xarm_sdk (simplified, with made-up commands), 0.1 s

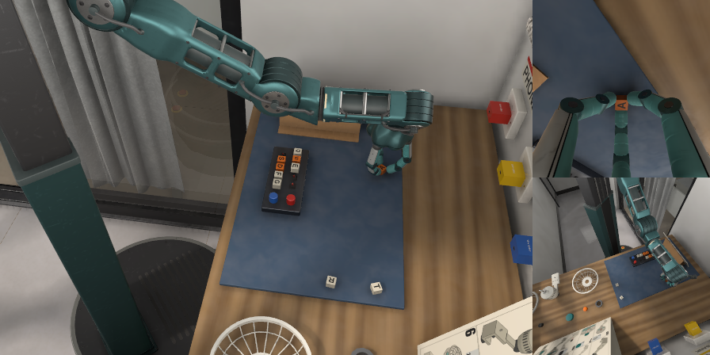R 538 -274 27, 0 0 -100, -31 -95 0, 18, tips 0 -17 152, 16 9 152, -14 8 152. Base. Camera -122 -846 932, 34 57 -75, 85 -53 -1
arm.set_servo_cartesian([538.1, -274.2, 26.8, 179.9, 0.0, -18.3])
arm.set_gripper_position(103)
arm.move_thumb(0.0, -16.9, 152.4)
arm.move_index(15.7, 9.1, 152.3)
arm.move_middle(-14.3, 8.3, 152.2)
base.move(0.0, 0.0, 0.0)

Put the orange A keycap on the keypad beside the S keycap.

arm.set_servo_cartesian([538.2, -274.2, 30.4, 179.9, -0.3, -18.3])
arm.set_gripper_position(17)
arm.move_thumb(0.0, -11.8, 150.5)
arm.move_index(8.9, 5.0, 149.4)
arm.move_middle(-9.1, 5.2, 149.7)
